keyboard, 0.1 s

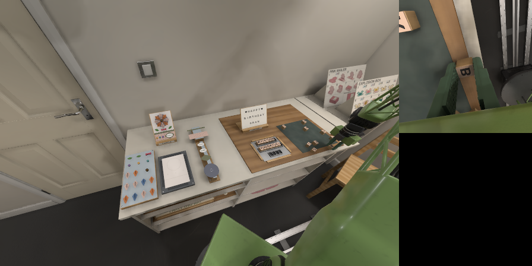R 822 669 507, 0 100 0, 28 0 -96, 24. Base. Camera 687, 0 73 69, 100 0 0

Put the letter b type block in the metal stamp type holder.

> x24
